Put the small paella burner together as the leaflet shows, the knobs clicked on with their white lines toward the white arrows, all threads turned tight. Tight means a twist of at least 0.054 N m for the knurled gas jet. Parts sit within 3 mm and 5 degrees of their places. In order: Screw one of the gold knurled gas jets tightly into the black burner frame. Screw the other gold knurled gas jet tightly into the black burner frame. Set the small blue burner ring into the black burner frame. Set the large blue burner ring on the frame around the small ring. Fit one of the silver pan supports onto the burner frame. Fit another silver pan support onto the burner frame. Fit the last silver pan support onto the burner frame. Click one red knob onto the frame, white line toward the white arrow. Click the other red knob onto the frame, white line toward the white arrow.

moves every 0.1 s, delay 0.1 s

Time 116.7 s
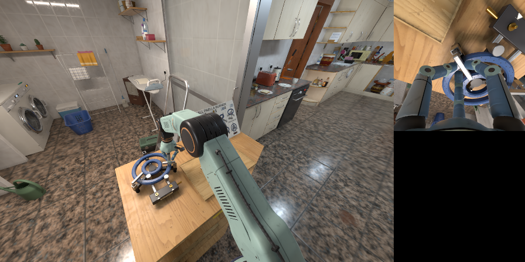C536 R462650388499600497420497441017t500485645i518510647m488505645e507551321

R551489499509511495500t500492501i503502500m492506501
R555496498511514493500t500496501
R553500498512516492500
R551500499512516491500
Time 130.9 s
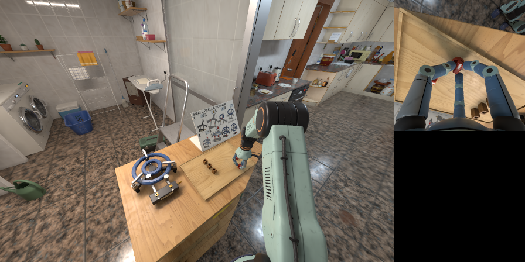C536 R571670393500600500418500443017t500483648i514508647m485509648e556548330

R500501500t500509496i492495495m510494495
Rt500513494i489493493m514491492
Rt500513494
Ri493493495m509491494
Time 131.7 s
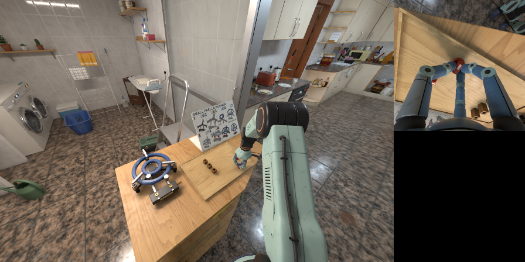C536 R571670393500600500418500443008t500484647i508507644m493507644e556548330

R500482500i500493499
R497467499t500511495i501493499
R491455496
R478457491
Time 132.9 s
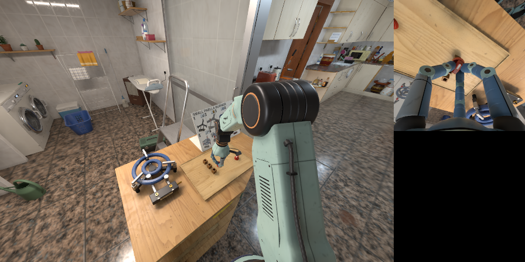C536 R526649376501600500419501442008t500483647i508506645m492506645e534529310

R443500479
R444500480500499501500
R443500480
R443500479
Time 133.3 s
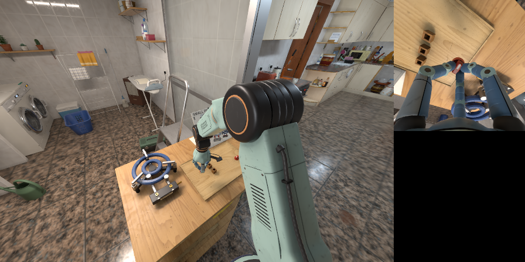C536 R504649368501600500419501441008t500483647i508506645m492506645e527529306

R443500479
R444501480
R444504480
R454508484
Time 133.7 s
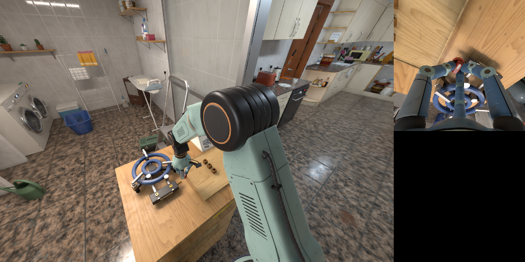C536 R476649357501600500419501441008t500483647i508506645m492506645e514531303

R470513489
R485513495t500513494i500492498m498493499
R495507498t500511494i501493498m498494499
Rt500511495i502493499
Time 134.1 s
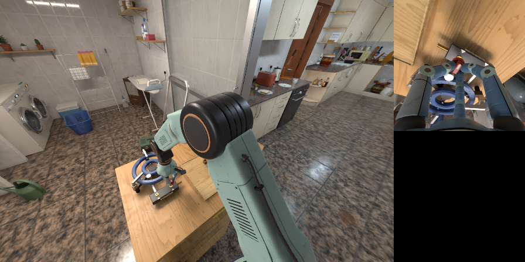C536 R465654353500600500419500441009t500483647i508506645m492506645e509534304

hold
Ri501493499
R500501501501500499500
R500503500502500498500
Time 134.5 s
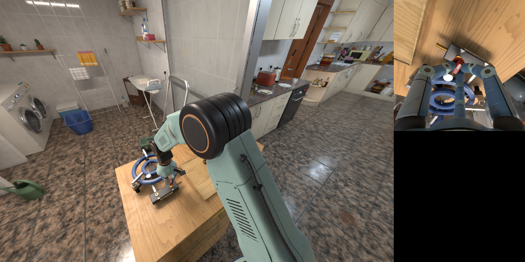C536 R464654353500600500419500441009t500483647i509506645m492506644e509534304

R499505499503500498500
R498506499504500498500
R498506499504500498500
R499505499
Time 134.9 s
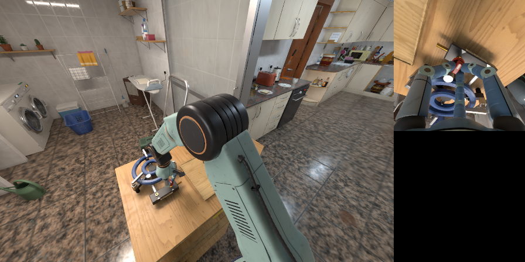C536 R464656353503600504419505441009t500483647i508506645m492506644e507535303

R500505500
R501505501
R500505501
R500505500
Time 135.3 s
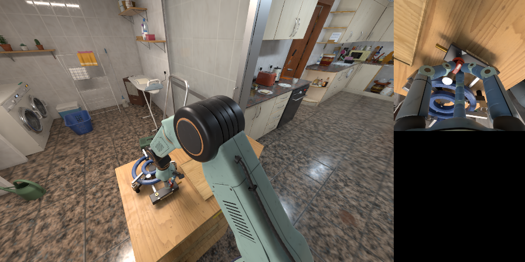C536 R464658353504600506419507442009t500483647i508507645m492506644e506536304

R500507500t500512494i500492498m498493499
R500506500i501493499m498494500
R500505500
R501506500
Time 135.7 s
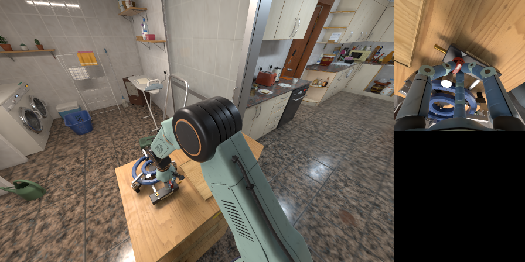C536 R464660353504600506419507442009t500484647i508507645m492506645e505537305

R501507500t500513494i499491497m499492498
R500500501m500491498
Rt500514493i498490496
Ri499490497
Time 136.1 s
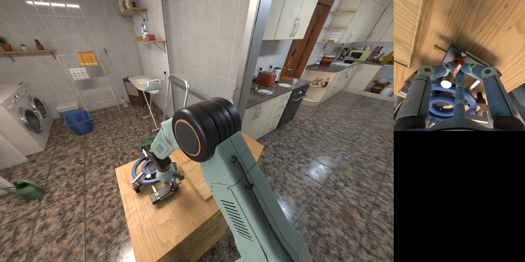C536 R464660353504600506419507442009t500484646i508507645m492506645e505537305

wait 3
R501499500
R501498500
hold
hold
Rt500507497i499496499m500496499
R501496500t500499500i500499500m501500500
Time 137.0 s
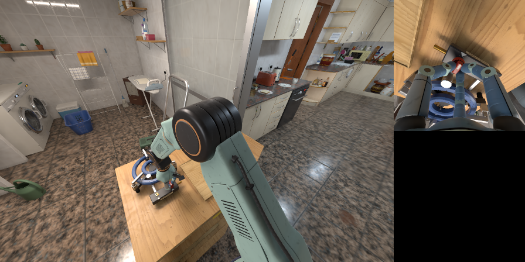C536 R464660353504600506419507442009t500484646i508507645m492506645e505537305

R501486501t500498500i502501500m498501500
R505478503t500496500i504501500m496501500
R521479511500504499500t500491500i510505500m489505500
R537486520499509500500t500493500i511505501m489505501
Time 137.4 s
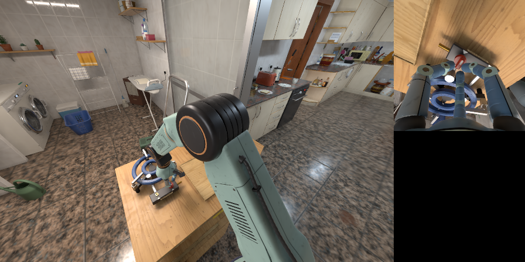C536 R466654354504600506419507442015t500480647i511508645m489508645e508534303

R545493526499513500500m491504501
R548498528499516500500i505502501
R549500528500518500500m497501501
R550500528500519500500i502500501
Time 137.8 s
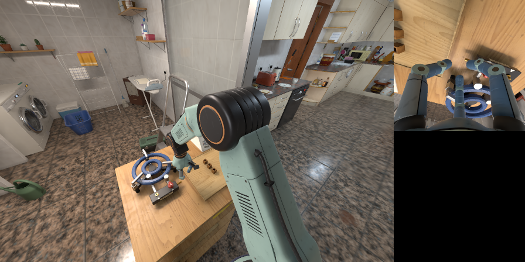C536 R486651365504600504408505460033t500475647i520513646m479513646e517532306

R550500528499521500500
R549500528499522500500
R548500528500522501500
R549500528500523501500
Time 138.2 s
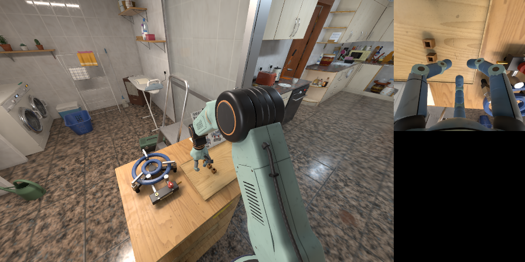C536 R507651378504600501400504491035t500475647i522513647m478513647e526533312

R549500528500523500500
R550500528500523500500
R549500528500523500500
R549500528501522500500
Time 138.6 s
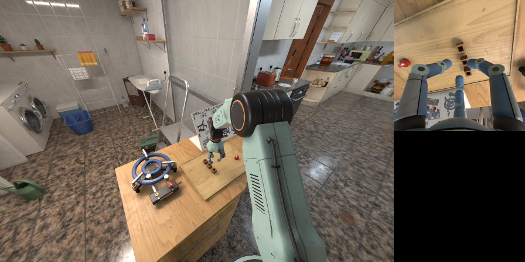C536 R529651390502600500403502526035t500475647i522513647m478513647e535537319

R550500528501521500500
R549500528501521501500
R549501528501520501500
R548504528500518500500
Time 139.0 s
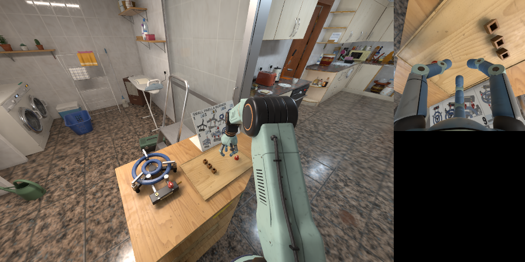C536 R551651402501600500417501556035t500475647i522513647m478513647e545543327

R544514525500516500500
R535524520501514500500
R521527512501510500500
R508524504501505500500
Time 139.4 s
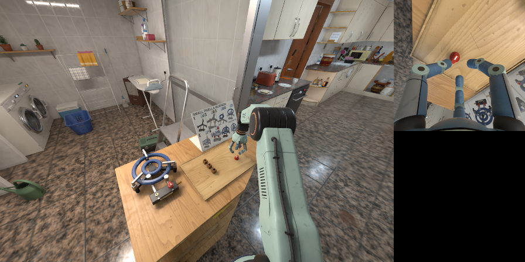C536 R568658412500600499432500573035t500475647i522513647m478513647e555555335

R501514500
R499505500
hold
hold
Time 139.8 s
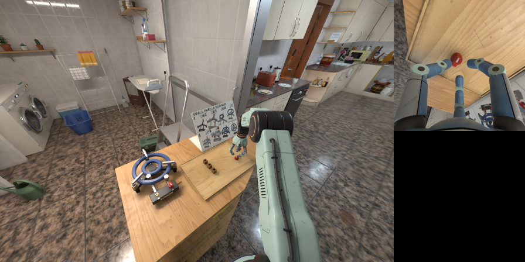C536 R569664413500600500434500575035t500475647i522513647m478513647e556559338

R502508499
R503516499
R502517499
R501512500
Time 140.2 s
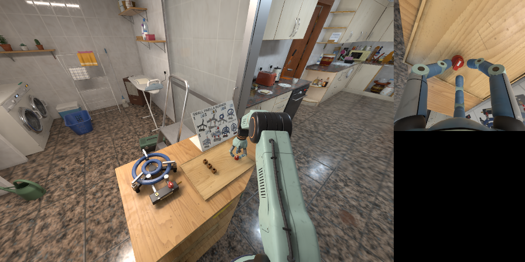C536 R570669412500600500434500575035t500475647i522513647m478513647e557561339

R500506500
R500502500
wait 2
Rt500505500i495497500m504497500
hold
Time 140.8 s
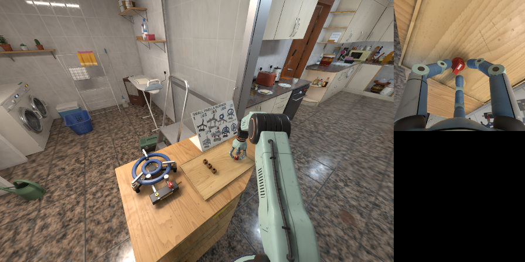C536 R570670412500600500434500575035t500475647i522513647m478513647e557562339

Rt500505500m505497500
Rt500505500i495497500m505497500
Rt500505500i495497500m505497500
Rt500505500i495497500m505497500
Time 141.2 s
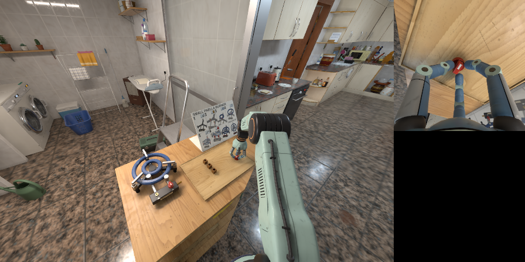C536 R570670412500600500434500575023t500481647i517510647m483510647e557562339

Rt500501500i495497500m505497500
Rt500503498i496498498m504498498
Rt500508496i492495495m509495494
Rt500512494i489493492m512492491
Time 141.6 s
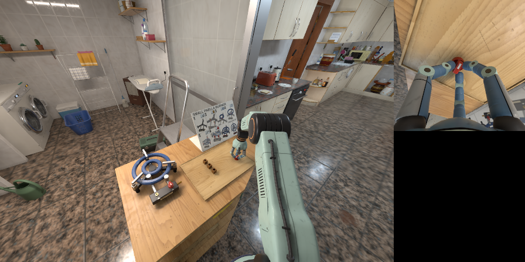C536 R570670412500600500434500575016t500482647i512508647m487508648e557562339

Rt500511495i492493494m508493495
Rt500508497i495495497m504495498
hold
Rm504495498
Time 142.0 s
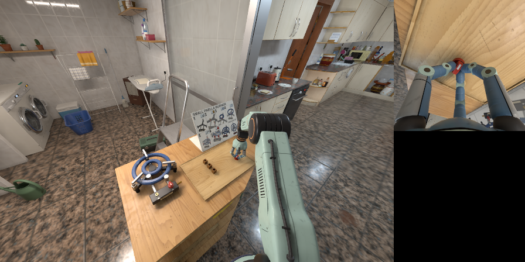C536 R570670412500600500434500575009t500484646i508507644m492507644e557562339

Ri496495497
R500494500
R500483500
R498469499500498500500
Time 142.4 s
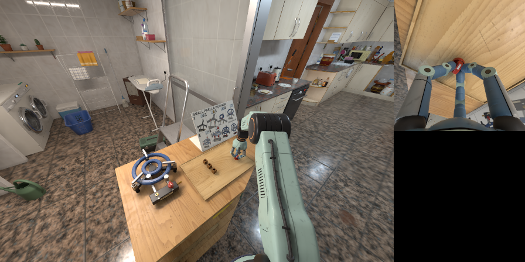C536 R570669412500600500434500575009t500483647i508507644m492507645e557561339

R495457497500495500500
R485456491500492500500
R469468482500489500500
R457481475499487500500t500510496i494494496m506494496
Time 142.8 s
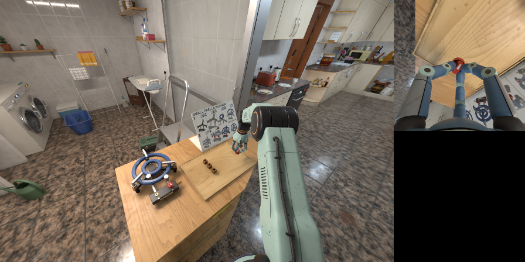C536 R567653410500600501429500570009t500483647i508507644m492507645e554552333

R452492472499485500500t500511495i493493495m507494495
R450498471499484500500i492493495m507493495
R450500472500484500500
R451500472500483501500
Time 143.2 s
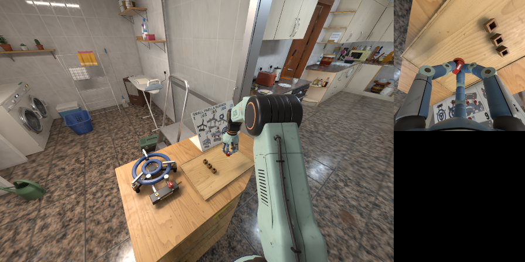C536 R544648397501600500414500550008t500484647i507507644m493507644e542538322

R450500471499482501500
R450499471499481500500
R450499471500481500500
R451500471500481501500
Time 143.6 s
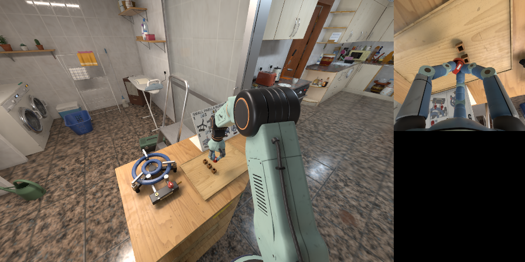C536 R522648385501600500403501524008t500484647i507507644m493507644e533533314

R451500471499480501500
R451500472499481501500
R450500471499481500500
R450500471499481500500
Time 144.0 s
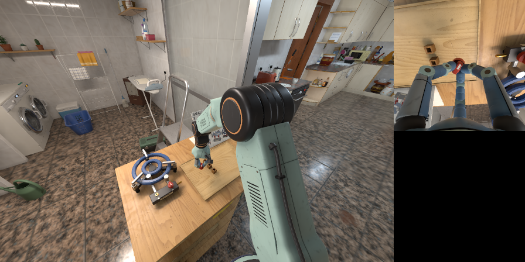C536 R503648374500600500400500499008t500484647i507507644m493507644e527531309

R451500472500482501500
R450500472500482501500
R451500472499483501500
R451500471499484501500
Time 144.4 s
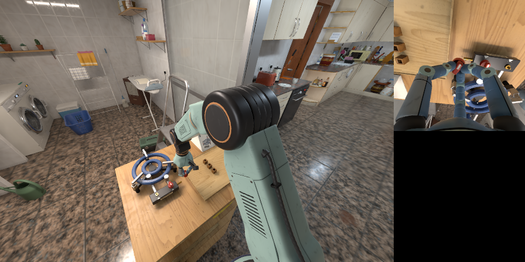C536 R481648361501600501404501471008t500484647i507507644m493507644e518530304

R451500472500485501500
R452502473500486500500
R454505474499488500500
R462509479499491501500
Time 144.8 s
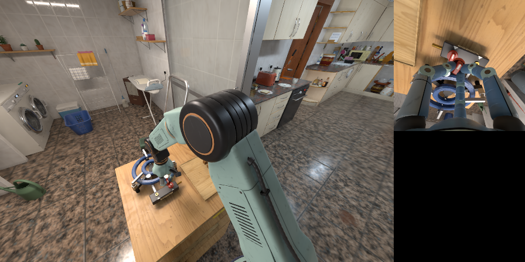C536 R459648348501600500414501450008t500484647i507507644m493507644e508532300

R477515486500494501500
R490514494500497501500
R497506498
R500501500
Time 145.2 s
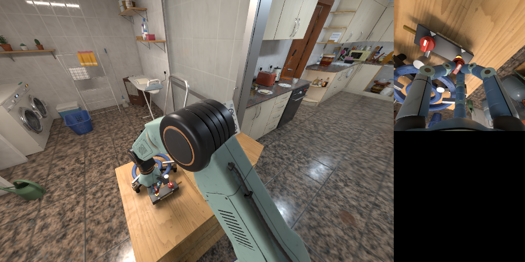C536 R448654341500600500419500441008t500484647i507507644m493507644e501536299

hold
hold
R500501500501500499500
R499504500502500498500
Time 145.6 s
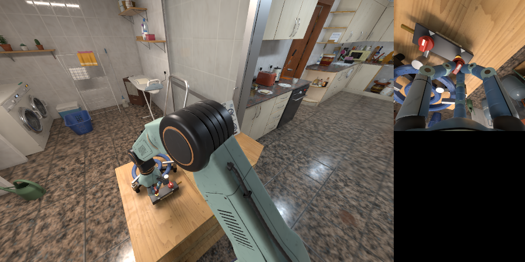C536 R448654341500600500419500441008t500484647i507507644m493507644e501536299

R499505499503500497500
R499506499504501496500
R499505499504501496500
R499505500502500497500
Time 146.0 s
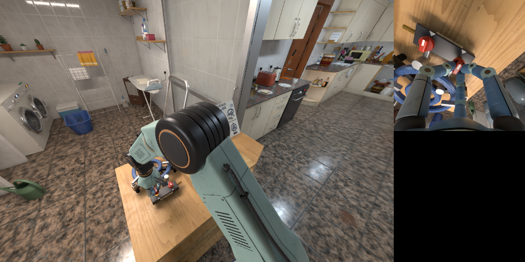C536 R447656341505600505419507442008t500484647i507507644m493507644e498538299

R500505500
R500506500
R500505500
R500505500
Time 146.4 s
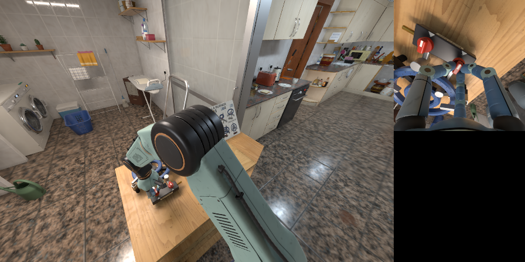C536 R447658341507600506419509442008t500484647i507507644m493507644e497539299

R500505500
R500505500
R500505500
R500506500
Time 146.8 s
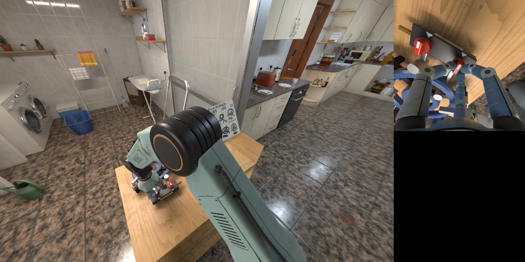C536 R447660341507600506419509442008t500484647i507507644m493507644e496540300

R500508500
R500500500
hold
hold
